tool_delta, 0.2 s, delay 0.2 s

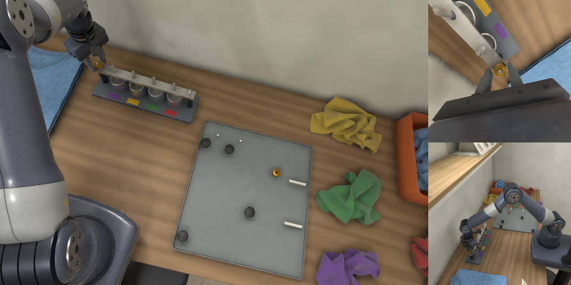R -301 699 544, 0 100 0, -61 0 -79, 35. Base. Camera 812, 10 92 38, 99 -11 0

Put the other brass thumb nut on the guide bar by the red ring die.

R536494455500500488500 B500500500
